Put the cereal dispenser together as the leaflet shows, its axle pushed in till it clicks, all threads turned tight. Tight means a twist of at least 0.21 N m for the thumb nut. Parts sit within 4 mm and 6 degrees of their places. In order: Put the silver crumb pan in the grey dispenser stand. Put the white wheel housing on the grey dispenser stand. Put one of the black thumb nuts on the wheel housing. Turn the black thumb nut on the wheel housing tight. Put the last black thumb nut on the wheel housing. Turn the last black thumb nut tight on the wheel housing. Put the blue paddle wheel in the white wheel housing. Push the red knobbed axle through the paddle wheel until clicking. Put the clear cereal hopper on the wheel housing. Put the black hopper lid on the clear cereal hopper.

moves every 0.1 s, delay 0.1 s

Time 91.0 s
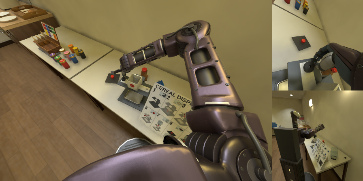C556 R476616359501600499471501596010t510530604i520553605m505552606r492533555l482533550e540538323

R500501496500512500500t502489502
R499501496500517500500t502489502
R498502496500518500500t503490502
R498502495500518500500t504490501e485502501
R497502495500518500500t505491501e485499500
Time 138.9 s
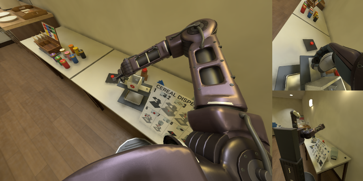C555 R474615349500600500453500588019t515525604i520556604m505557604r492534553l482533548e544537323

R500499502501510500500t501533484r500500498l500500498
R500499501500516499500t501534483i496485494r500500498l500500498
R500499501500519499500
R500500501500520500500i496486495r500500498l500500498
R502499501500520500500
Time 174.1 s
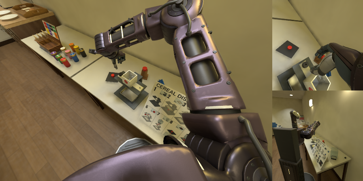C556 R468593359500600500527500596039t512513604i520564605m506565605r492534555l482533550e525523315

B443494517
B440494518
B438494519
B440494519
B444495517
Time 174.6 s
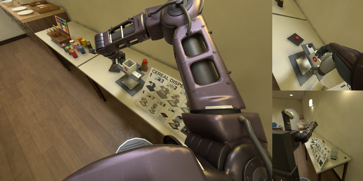C555 R468592360500600500527500596039t512513604i520564605m506565605r492534555l482533550e524524316

B452495515
B462496512
B474498508
B486499504
B495496502
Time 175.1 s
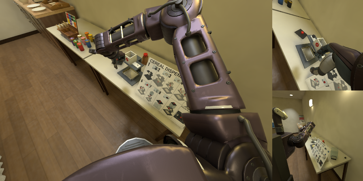C555 R468592360500600500527500596039t512513604i520564605m506565605r492534555l482533550e523524320

B494489504
B488478508
B481466512
B476457515
B472450518
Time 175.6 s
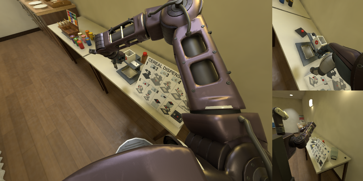C556 R469592359500600500527500596039t512513604i520564605m506565605r492534555l482533550e527524318

B470446519
B470445520
B471447519
B472450518
B476457515
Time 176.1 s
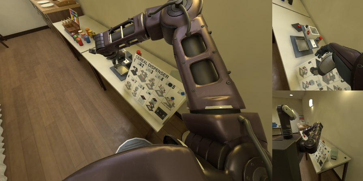C555 R468592360500600500527500596039t512513604i520564605m506565605r492534555l482533550e525524318

B480465512
B486475509
B492486506
hold
hold
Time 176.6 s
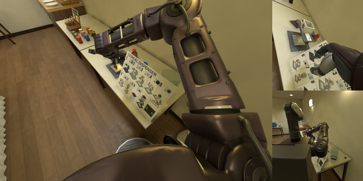C555 R467592360500600500527500596039t512513604i520564605m506565605r492534555l482533550e521524319

hold
hold
hold
hold
hold
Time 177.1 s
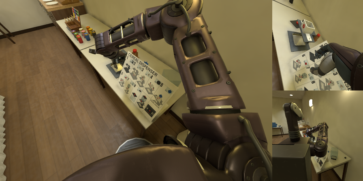C555 R468592360500600500527500596039t512513604i520564605m506565605r492534555l482533550e523524319

hold
R510495500t501498500i500503500m500503500
R522490501500499500500e520487497
R537484503e531478493
R548480504500499500500e542477490
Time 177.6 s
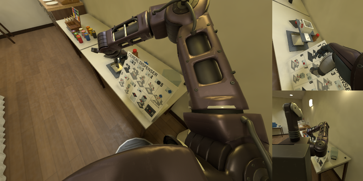C555 R474590360500600500526500596043t513512604i520567605m506567605r492534555l482533550e531519317

R554478504500499500500
R556477505500498500500
R557478505
R557481505500499499500
R558486505500498499500
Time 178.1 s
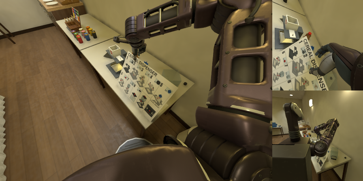C555 R502579364499600500524500597044t513512604i520567605m506568605r492534555l482533550e558514311

R559490505
R560495505500499499500
R560498505500499499500
R560499506500498500500
R560500506500498500500e541530476
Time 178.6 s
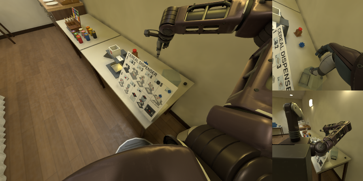C555 R533576367500600500521500598044t513512604i520567605m506568605r492534555l482533550e583522299

R560504505
R558509505500499499500
R553519505500498499500e524531480
R548531505e519533484
R542543504500499499500e514529487
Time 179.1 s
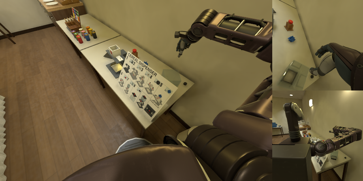C555 R563581370500600500518500598044t513512604i520567605m506568605r492534555l482533550e597539289

R535548503500498500500e510525490
R531551502e506520494
R531552502501499500500
R530551503501498499500
R531551503
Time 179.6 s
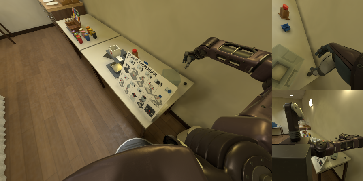C555 R581607372500600500515500599044t513512604i520567605m506568605r492534555l482533550e599548287

R530552503500499500500
R530552502500499500500
R529550503501498500500e489522513
R527546503
R522537502
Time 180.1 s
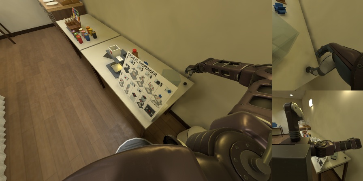C555 R597634374500600500512500599044t513512604i520567605m506568605r492534555l482533550e595558293

R515526501
R507513500500499499500
hold
R499499499
hold
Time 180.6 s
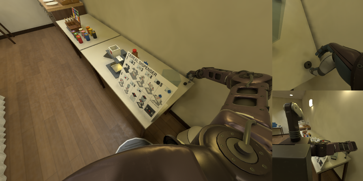C555 R603643375500600500511500599044t513512604i520567605m506568605r492534555l482533550e592564296

hold
R498508499
R498517499
R498522499
R498521499
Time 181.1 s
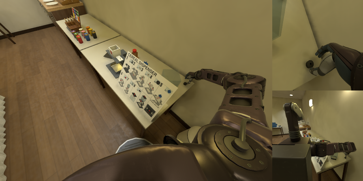C555 R603649375500600500511500599044t513512604i520567605m506568605r492534555l482533550e589568297

R499518499
R499514499501500500500
R499508498
hold
hold
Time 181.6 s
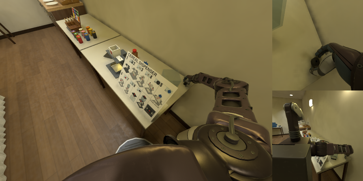C555 R603656375500600500511500599044t513512604i520567605m506568605r492534555l482533550e586575298

R498499499
hold
R498499499500501500500t500505500i500495500m500495500
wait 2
R499499499500499500500t500504500i500496500m500496500
Ri500496500m500496500
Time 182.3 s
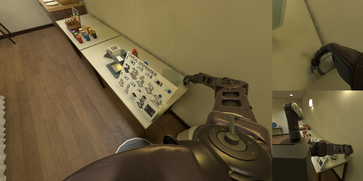C555 R603656375500600500512500599035t513516604i520563605m506563605r492534555l482533550e586575298

R499499498500501500500t500503500i500496500m500496500
R499498499500501500500i500496500m500496500
R499498499500499500500t500503500i500496500m500496500
Ri500496500m500496500
R498499498500500500500t500503500i500496500m500496500
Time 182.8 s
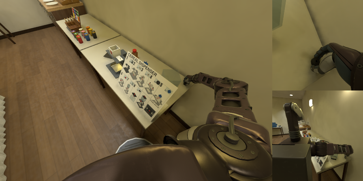C555 R603656375500600500511500599025t513519604i520557605m506557605r492534555l482533550e586575298

R498495499t500498500i500501500m500496500
R499489499t500502500i499499500m500499500
R499482499t500509499i499497499m500497499r500500499l500500499
R499476499t501516497i499493499m499496498r500500498l501500498
R498470499t500509498i500496499m499497498e511473496
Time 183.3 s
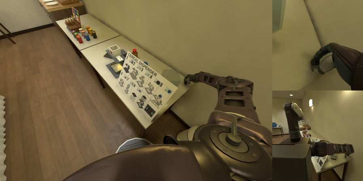C555 R603651375500600500511500599023t513520604i520556605m506555605r492534555l482533550e589569297

R498464499t500509498i499495499m500496498r500500498l501501498
R498460498i499494498m500495498r500500498l501500498
R499458498t501511497i499493498m500494498r500500498
R499458498t501512497r500500498l500500498
R498458498m500494498r500500498l500500498
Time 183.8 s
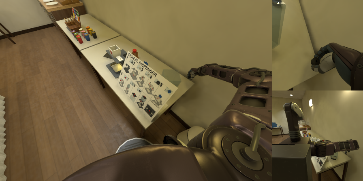C555 R603632375500600500511500599022t513521604i520555605m505555605r492534552l483533547e596556292

R498459499t501513497i499493498r500500498
R499459499r500500498l500500498
R499459499r500500498
R499458499t501514497m500493498l500501499
R498459499i499492498r500501498l500501499
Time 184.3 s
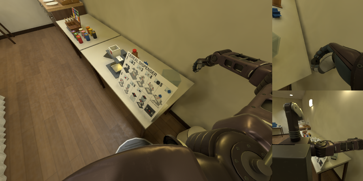C555 R603611374500600500511500599021t513521604i520555605m505555605r492534549l482533544e600551286

R498459499t501514496
R499459500t501515496l500501499
R499459500
R499463500r499501499
R499469499t501516496l500501500e498490501
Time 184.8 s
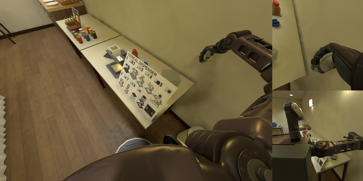C555 R603591375500600500511500599021t513521604i520555605m505555605r492535547l482534543e601547284

R499478499m499492497
R499489499i499491497
hold
hold
hold
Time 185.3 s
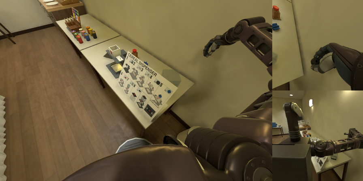C555 R603583374500600500511500599021t513521604i521554605m505554605r491536547l482535543e601545284

hold
hold
R498499500
hold
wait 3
B502503499
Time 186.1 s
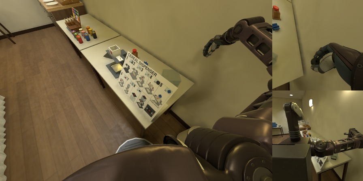C555 R602583375500600500511500599021t513521605i521554605m505554605r491536547l482535543e600545284

B505509497
B508515494
B511521491
B514527489
Rt502517495i498492498m501493497 B516533488
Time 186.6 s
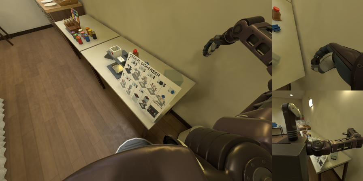C555 R602583375500600500511500599021t513521605i521554605m505554605r491536547l482535543e600545285

R498500500 B519538486
B523542483
B525546481
B526550480
B529554479
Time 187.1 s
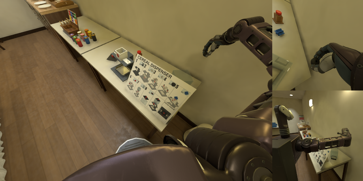C555 R602583375500600500511500599021t513521604i520555605m506555605r491536547l482535543e600545284

B530556478
B532559476
B533561475
B534563475
B534564475
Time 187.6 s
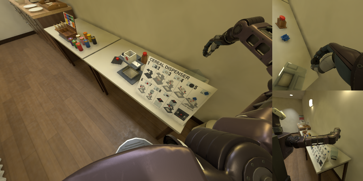C555 R602583375500600500511500599021t513521604i520555605m506555605r491536547l482535543e600545285

B534564475
B534562475
B534562475
B532560476
B531558477
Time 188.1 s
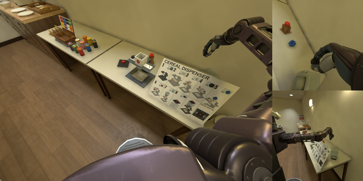C555 R602583375500600500511500599021t513521604i520555605m506555605r491536547l482535543e601545284

B529555478
B528553479
B526549481
B523544483
B521540484
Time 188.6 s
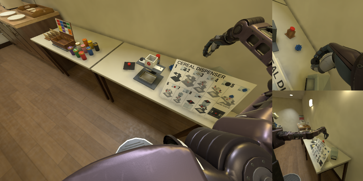C555 R603583375500600500511500599021t513521604i520555605m506555605r491536547l482535543e601545284

B518534487
B516530488
B512523490
B509518493
B506512496
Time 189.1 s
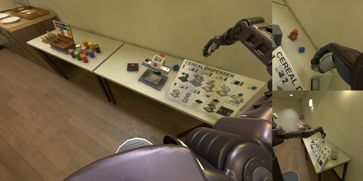C555 R603583375500600500511500599021t513521604i520555605m506555605r491536547l482535543e601545284

hold
hold
hold
hold
hold
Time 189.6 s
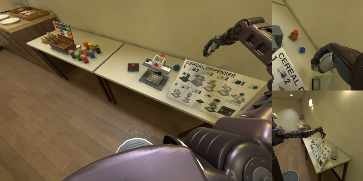C555 R602584375500600500511500599021t513521604i520555605m506555605r491536547l482535543e600545285

hold
hold
hold
R490496500500498500500
R478492501500495500500
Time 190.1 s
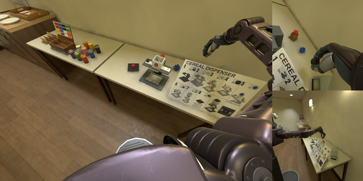C555 R601583375500600500510500599021t513521604i520555605m506555605r491536547l482535543e600545285

R464490502500492500500
R454492502500491500500
R446495503500489500500
R444498503500488501500
R443503503500488501500
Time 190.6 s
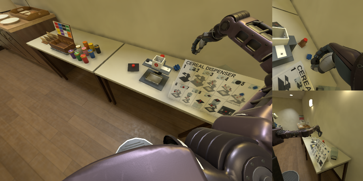C555 R578580376499600500493500600021t513521604i520555605m506555605r491536547l482535543e598543289

R445509503500487501500e489496516
R451522503500487501500e489497515
R461534502500488500500e491505513
R474543501500491500500e493509510
R485546500500493501500
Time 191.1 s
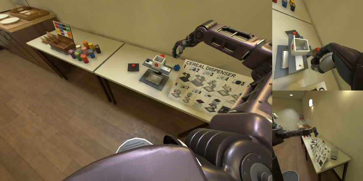C555 R556593378499600500473500596021t513521604i520555605m506555605r491536547l482535543e593544296

R492540499
R496530498
R498523498
R499518499
R500510499
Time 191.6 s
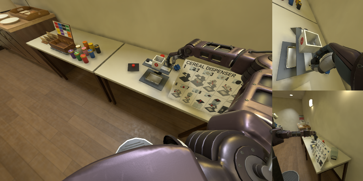C555 R554609378498600500470500595021t513521604i520555605m506555605r491536547l482535543e591548298

hold
hold
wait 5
R500498499
hold
hold
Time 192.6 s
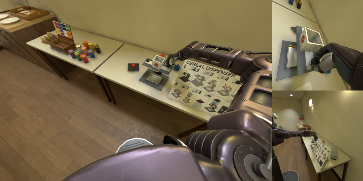C555 R555609378498600500470500595021t513521604i520555605m506555605r491536547l482535543e592549298

hold
R499500500
R499502500500499500500
R499503500500499501500
hold
R499502499500501500500
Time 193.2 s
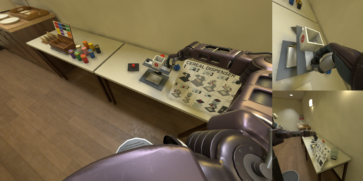C555 R555610378497600500469500595021t513521604i520555605m506555605r491536547l482535543e591549298

R499502498500502500500
R498502498500504500500
R498502499500505500500
R498502500500506500500
R499502500500506500500
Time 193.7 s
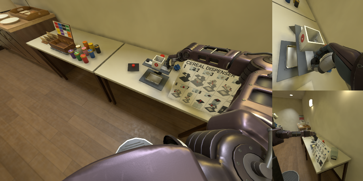C555 R554612378497600500476500597021t513521604i520555605m506555605r491536547l482535543e591549298

R500501500500507500500
R500502499500508500500
R500502499500510499500
R500502499500511499500
R499501499500513500500
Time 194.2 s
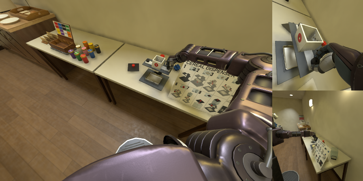C555 R555613378498600500491500600021t514521604i520555605m506554605r491536547l482535543e590550299

R499502499500516500500
R499502499500519500500
R499502499500520500500
R499502499500521500500
R499503499500520500500
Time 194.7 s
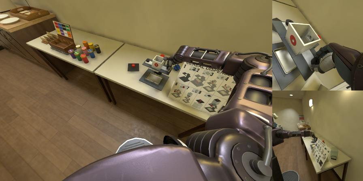C555 R555614378497600501524500597021t513521604i520555605m506554605r491536547l482535543e588550302

R499503499500516500500
hold
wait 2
R499500500500500500500
hold
hold
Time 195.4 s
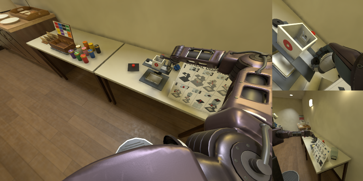C555 R555614378497600502538500593021t512521604i520554605m506554605r491536547l482535543e586551303

hold
R499500500
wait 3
R499501499t502513497i499495499m499495499
R499503499499501499500t501504500i500498500m500499500
Rt500499500i500501500m500501500
Rt500496500i500503500m501503500
R499501499499501499500t500495500i500506500m500506500
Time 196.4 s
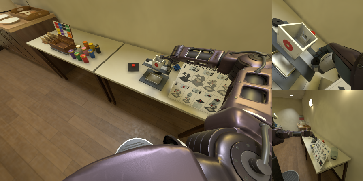C555 R555614378498600501538500592025t512519605i520556606m506556605r491536547l482535543e586551304

R499499499499502497500t500492500i500510500m500509500r500500501l500500502
Rt500496500i500507500m499507500r500498505l500499503
Rr500499504l501498505
R499499499t500501500m500501500r500499506l501499503
Ri500499500
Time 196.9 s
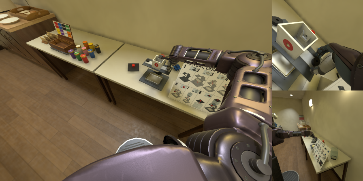C555 R555614378500600500540500592039t512514605i520565606m505565605r491534551l482534547e585550304

Rr500499504l500500501
R500499501r500500502l500500501
R502498505500498500500
R500498508l500500501
R495498509l500500501
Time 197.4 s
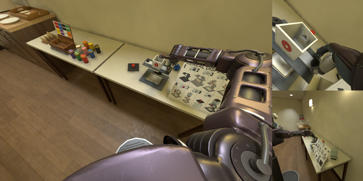C555 R555614380500600500538500592039t512513605i520564606m506565605r491534555l482534548e584550305

R493499510500499500500
R495499512t502505500
R501499513t503507500
R506499513t502509499
R511499510t500511499
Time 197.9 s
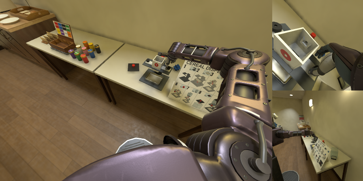C555 R554614386500600499537501593043t516509605i520564606m506565605r491534555l481534549e581551308

R514499505t497511499
R514500498t494508499
R512500492t492505499
R508500488t492500500
R503500485t493495500
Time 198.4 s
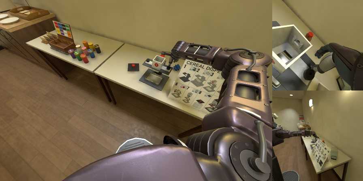C556 R560614385500600500538500593027t514525603i520564606m506565605r491534555l481534549e583551306

R498500484t495491501
R493500485500500500500t497488502
R489499489t500487502
R486499493t503487502
R485499499t505490501
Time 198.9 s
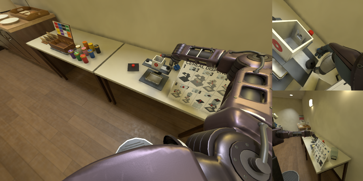C555 R557614380500600500538500593037t506514604i520564606m506565605r491534555l481534549e585551304

R486500504t507494501e491497509
R491500509t506499500
R496499512t504501500
R502499512t501505500
R506499511t500507500
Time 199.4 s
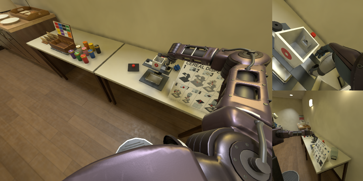C555 R554614385500600499538501593045t515507605i520564606m506565605r491534555l481534549e581551308

R509499508t498509500
R513500504t496511499
R514500498t494510499
R514500492t491509499
R510500487t489503499
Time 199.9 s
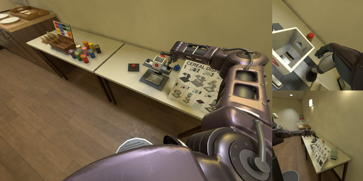C556 R559614386500600500538500592030t518521604i520564606m506565605r491534555l481534549e582551307

R505500484t490498500
R498500484t492493501
R492500486t496490501
R489500490t499490501
R487500494t503489501
